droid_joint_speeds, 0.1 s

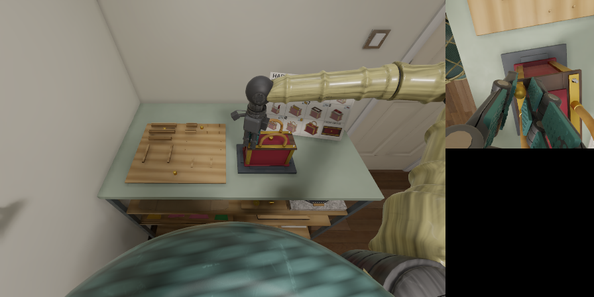R joints 105 56 69 127 92 78 -165, 582 -208 177, -1 0 -100, 81 -59 0, 18. Torso joints 704. Base. Head -10 51. Camera 125 -14 727, 62 -11 -78, -17 -99 0

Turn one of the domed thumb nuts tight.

[-0.01, 0.00, -0.01, 0.00, -0.01, -0.01, 0.16, 0.84, 0.001, 0.000, 0.000, 0.00, 0.00, 0.00]
